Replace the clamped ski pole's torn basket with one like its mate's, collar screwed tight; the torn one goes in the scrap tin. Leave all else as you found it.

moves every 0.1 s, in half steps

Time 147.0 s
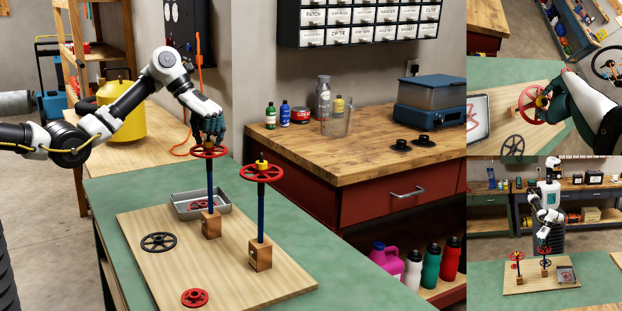C522 R482592508499600500597501476020t514522624i515571626m507544568r490541560l479539555e398584484

R497496500500398500500m499500506r500500507l500500502
R497496500500398500500r500499505l500500502
R497496500500398500500m500500502
R497496500500398500500m500500501r500500502
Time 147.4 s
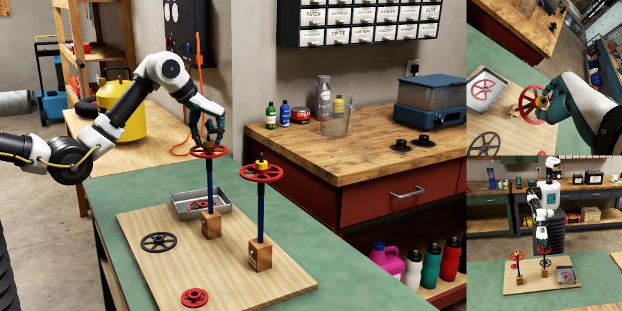C522 R482592508500600499589501546020t514523624i515572626m506543573r490540565l478539557e402591475

R497496500501398501500m500500501l500500502
R497494500501398501500
R496496499501398501500
R496496499501398501500l501500501
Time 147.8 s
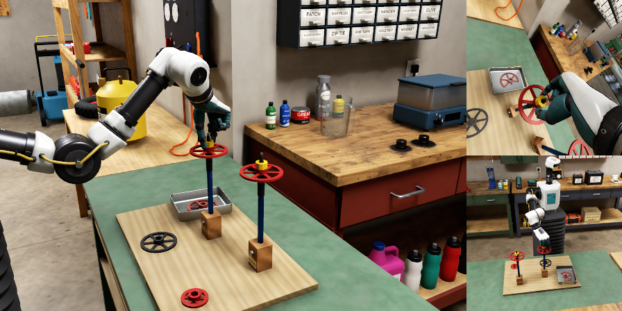C522 R482592508500600499534501594020t514523624i515572626m506543574r490540566l478539559e411585464

R497496500501412501500
R497494500501432501500
R496496499501446501500
R496496499501452501500
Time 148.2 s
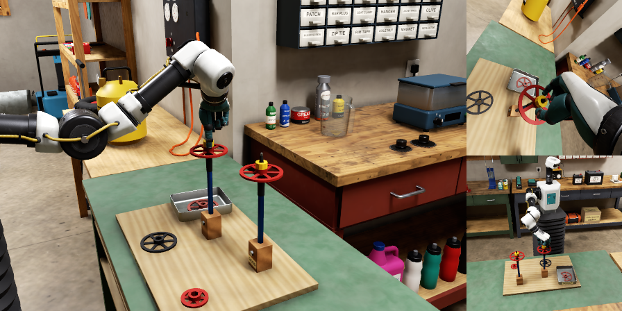C522 R482592508499600500486500599020t514523624i515572626m506543574r490540566l479539559e417571463

R496496499500460500500
R496494502500476500500
hold
hold
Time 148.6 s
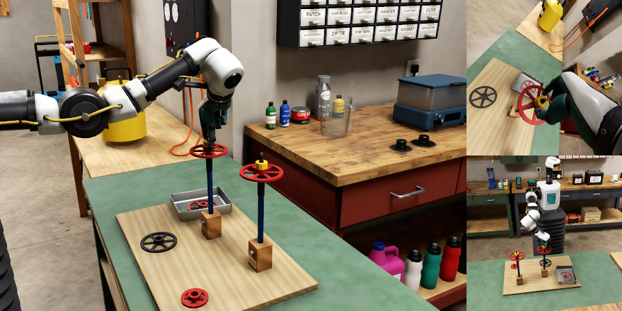C522 R482592508499600500472500596020t514523624i515572626m506543574r490540566l479539559e418559464

hold
Rt500504500i500494500
hold
Ri500494500
R496496499501502499500t500503500i500493499
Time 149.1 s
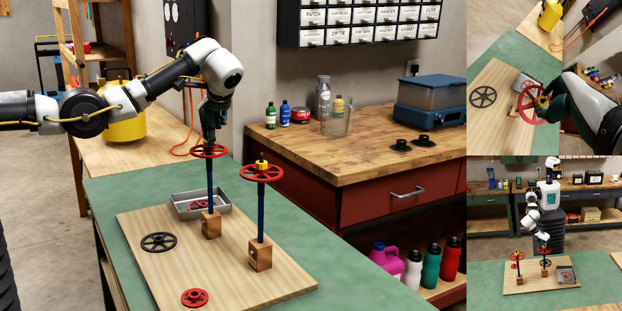C522 R482592508499600500472500596014t515526624i515567626m506543574r490540566l479539559e418560464

Rt500503500i500496499
R496498499499506499500i501495499
R496496499499522499500t501509498i502489497m500500498r500500498l500500499
R494496500500540500500t502516495i503482494m500500497r500500497l500500497
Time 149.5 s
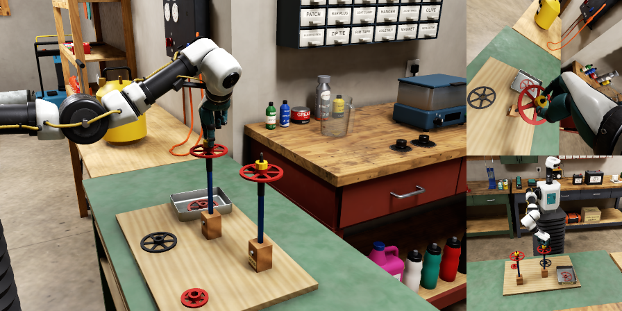C522 R482591508500600500476500597013t514527624i515566626m506543574r490540566l479539559e418565464

R494498497500548500500t503518495i503481494m500500497
R496496499500554500500t503518495i503480494m500500497r500500497
R494496500500570500500m500500497r500500497l501501498
R494498500500588500500m500500497l501501498
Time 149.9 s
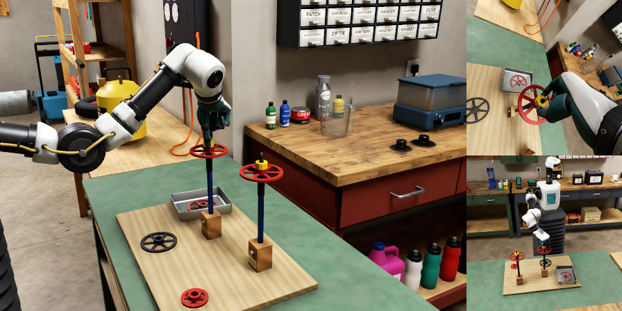C522 R482592508500600500512500599011t514528624i516564626m506543570r490540563l479539556e414580462

R494498500500600500500t504517495m500500497r500500497l500501498
R494498500497602500500
R496498502497600500500m500500497r500500497l500500498
R496498502497602500500
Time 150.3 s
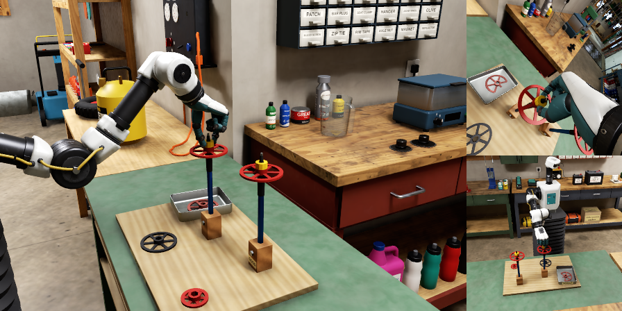C522 R482592508500600500573500568011t513528624i516565626m506543567r491540560l479540554e405590470

R496498502497602500500m500500497r499501498l500501498
R496498502497602500500
R496498502497602500500
R494498503497602500500t504517495m500501499r500501499l500501499
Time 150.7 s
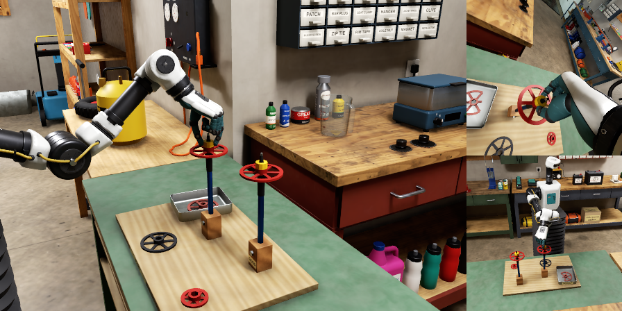C522 R482592508499600501600501493011t514528624i516564626m506543564r490541557l478541552e398588481

R494498503497600500500
R496498504497594500500
R497496503497578500500m500501499r500501499
R496496502499558501500
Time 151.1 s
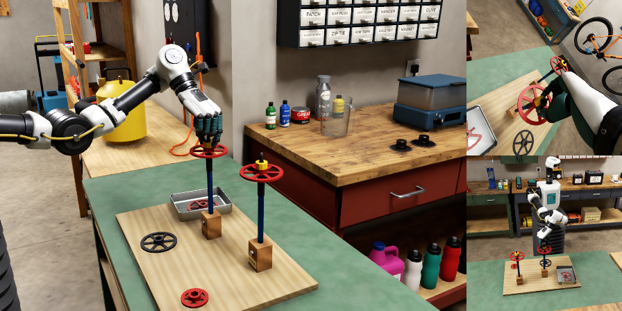C522 R482592508500600500574500433011t514528624i516564626m506545563r490542557l478542551e400575487

R497498503500546500500
R497498503500544500500
R497496503499538501500
R496496502
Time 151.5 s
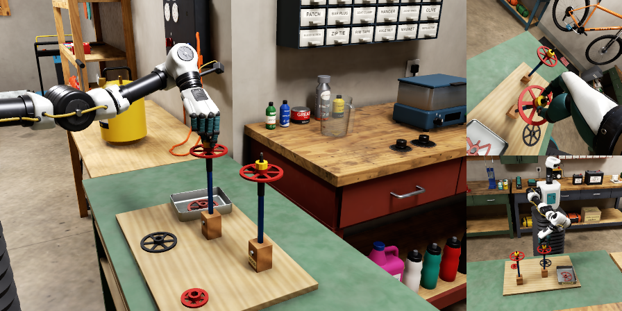C522 R482592508500600500550500413012t514528624i516564626m506545562r490542556l478542551e403561488

R496496502500506500500t506518495i502481493r500501500
hold
hold
R497496500500500500500
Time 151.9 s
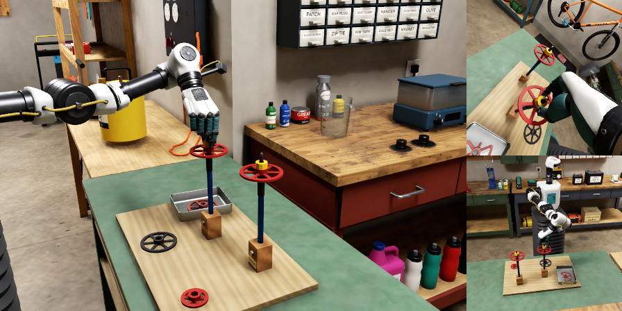C522 R482592508500600500547499412012t515528624i515564626m506545562r490543556l478542551e403559488

hold
hold
hold
R496496502t504513497i502487496
R497496503500494503500t501504499i500496499
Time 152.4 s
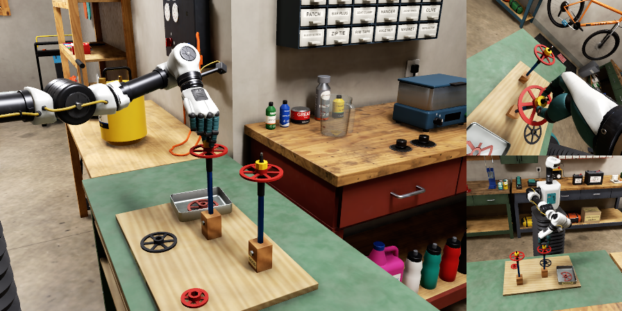C522 R482592508501600500547499412012t515527624i515564626m506545562r490543556l478542551e403560488

R497498503500478503500t500499500i500501500
R497498503500462503500t500496500i500503500
R496498502500454500500t500495500i500506500m500500501
R494496500500450500500t500494500i500506499m500500502r500500503l500500503
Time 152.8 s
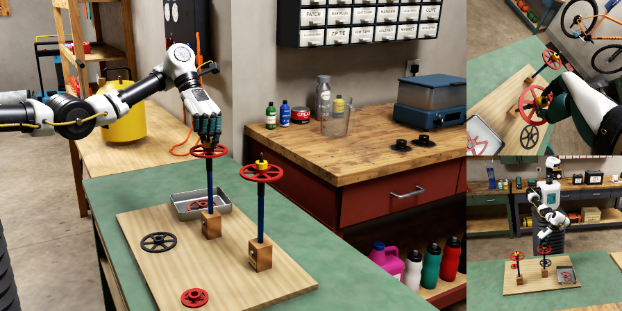C522 R482592508499600500561500421016t514525624i515567626m506545562r490543556l478542551e401570487

R494496500500434500500t500498500m500498507r500499504l501498505
R494494500500418500500t501500500i500501500m500499508r500496505l501497506
R496496499500408500500m500498508r500498505l500498503
R497496500500406500500m500500506r500500504l500500502
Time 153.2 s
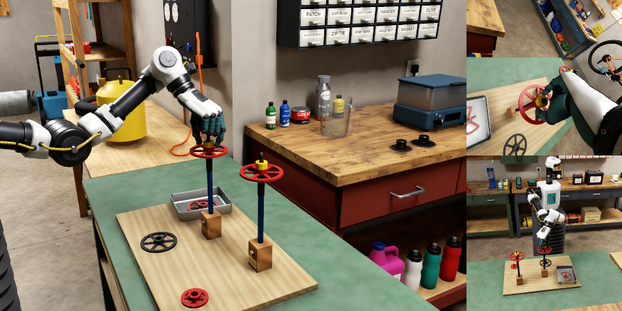C522 R481592508499600500595501469020t515522624i515572625m506543570r490540562l479539557e398585483

R499496499500406500500m500500502r500501503l500500502
R497496500500408500500m500501502r500500502
R497494500501438499500r500500502
R497494500501476499500r500499501l500500501
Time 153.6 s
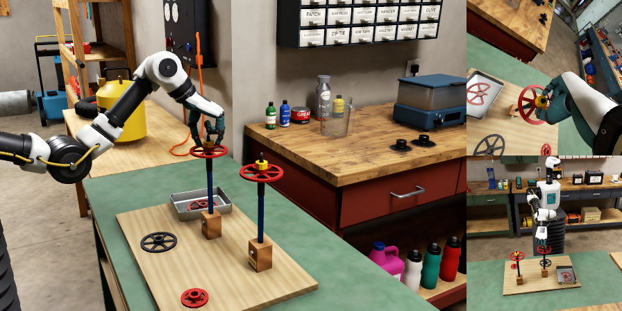C522 R482592508500600500596500528020t515522624i515571626m506543574r490541565l478539558e400591476

R496496502r500500501
hold
Rt500504500i500494500
hold
